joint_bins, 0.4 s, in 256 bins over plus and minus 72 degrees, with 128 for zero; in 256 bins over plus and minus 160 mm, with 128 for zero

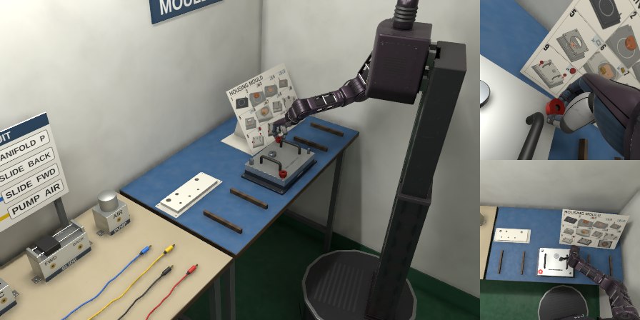R joints 17 24 -49 92 -7 -73 74, 458 -123 75, -1 0 -100, 92 -38 -1, 20, tips 14 23 104, 14 58 105, 3 53 104, -9 36 47, -18 35 42. Torso joints 882. Base. Camera 1 1423 1070, 32 -76 -57, -92 -38 0

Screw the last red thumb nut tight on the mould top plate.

127 126 129 127 126 125 132 18 128 128 128 128 128 128 128 128 128 128 128 128 128 128 128 128 128 128 128
